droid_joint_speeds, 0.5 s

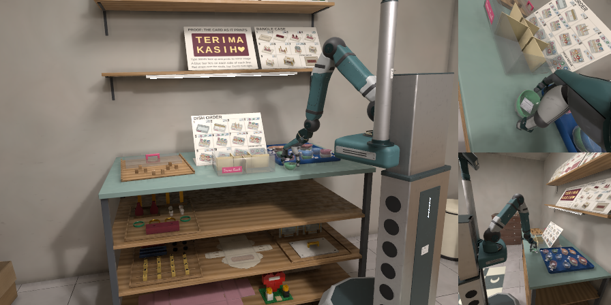R joints -14 34 135 -26 -2, 492 118 36, 0 -2 -100, 97 26 -1, 50, tips 15 3 125, 15 91 126, 6 43 74. Torso joints 645. Base. Camera -766 1222 466, 84 -49 -22, -51 -86 -3

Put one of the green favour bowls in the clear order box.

[0.00, 0.00, 0.00, 0.00, 0.00, 0.60, 0.000, 0.012, 0.000, 0.000, -0.015, 0.000, 0.000, 0.000, 0.000, 0.000, 0.000, 0.000, 0.000]
